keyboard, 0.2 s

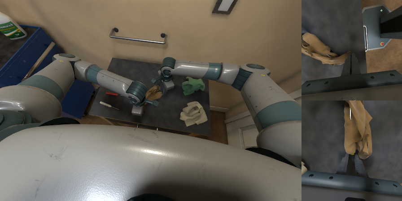R 87 695 384, -1 100 0, -40 0 92, 24. L -59 665 223, 0 100 0, -17 0 -98, 2. Base. Camera 1471, 0 91 41, 100 0 0

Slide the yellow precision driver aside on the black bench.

R> a3 s2
